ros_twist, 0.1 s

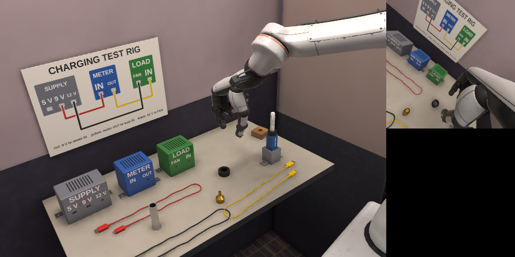R 516 125 203, 0 -1 -100, 100 -9 0, 26, tips 21 33 177, 21 100 178, 9 61 105, -14 57 93, -31 56 85. Camera -73 775 689, 66 -57 -48, -68 -73 -8

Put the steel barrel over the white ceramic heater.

twist: {linear: {x: 0.027, y: 0.229, z: -0.035}, angular: {x: 0.00, y: 0.00, z: 0.00}}
gripper: {position: 0.026}
thumb: {thumb_x: 0.000, thumb_y: 0.000, thumb_z: 0.000}
index: {index_x: 0.000, index_y: 0.000, index_z: 0.000}
middle: {middle_x: 0.000, middle_y: 0.000, middle_z: 0.000}
ring: {ring_x: 0.000, ring_y: 0.000, ring_z: 0.000}
little: {little_x: 0.000, little_y: 0.000, little_z: 0.000}
